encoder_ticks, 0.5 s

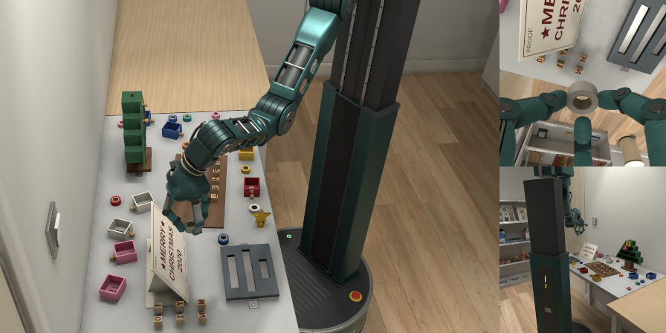R joints -18 43 72 -25 -89 -120, 623 159 260, 6 20 -98, -73 67 10, 27, tips 0 -25 152, 21 12 151, -14 8 149. Torso joints 782. Base. Camera 1121 940 1228, -49 -58 -64, -78 62 4
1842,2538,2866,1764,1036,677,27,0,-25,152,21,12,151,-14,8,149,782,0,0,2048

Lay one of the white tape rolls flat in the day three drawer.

1841,2528,2893,1763,1022,672,13,0,-20,150,15,8,149,-13,8,149,782,93,-9,1912
